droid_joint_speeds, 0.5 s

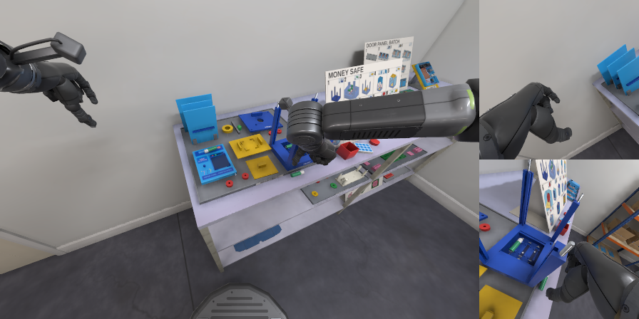R joints 126 34 -120 112 77 -94 147, 513 -214 90, 16 6 -99, 34 -94 0, 40, tips 15 9 125, 15 84 125, 6 44 75, -10 40 66, -21 39 59. L joints 101 67 -56 119 59 -99 59, 501 348 273, 24 8 -97, -91 -32 -26, 39, tips 15 -10 125, 15 -84 126, 6 -44 74, -10 -40 66, -22 -39 60. Torso joints 188. Base. Head 0 38. Camera 157 1 470, 68 0 -73, 0 -100 0

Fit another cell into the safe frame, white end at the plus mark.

[-0.27, -0.05, -0.09, -0.05, -0.25, 0.14, 0.15, 0.58, 0.000, 0.000, 0.000, 0.000, 0.000, 0.000, 0.000, 0.000, 0.000, 0.000, 0.000, 0.000, 0.000, 0.000, 0.000, -0.01, 0.00, 0.00, 0.00, 0.00, 0.01, 0.00, 0.60, 0.000, 0.000, 0.000, 0.000, 0.000, 0.000, 0.000, 0.000, 0.000, 0.000, 0.000, 0.000, 0.000, 0.000, 0.000, 0.002, 0.000, 0.000, 0.000, 0.00, 0.00]
